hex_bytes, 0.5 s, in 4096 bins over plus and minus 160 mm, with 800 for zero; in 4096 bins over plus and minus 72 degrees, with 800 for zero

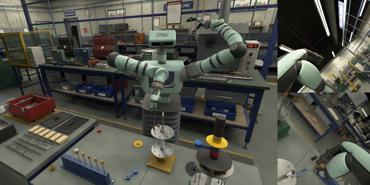R 69 422 748, -5 100 0, -44 -2 -90, 6, tips 13 29 104, 20 46 106, 5 50 105. L 400 21 1313, -69 50 52, 38 87 -33, 81, tips 13 10 103, 18 -89 104, 3 -90 105. Base. Camera 812, -2 39 92, 100 4 0

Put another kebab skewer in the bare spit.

8097EB99E800800800FFF800800800800800800800800800800800800800800800000800800800800800800800800800800800800
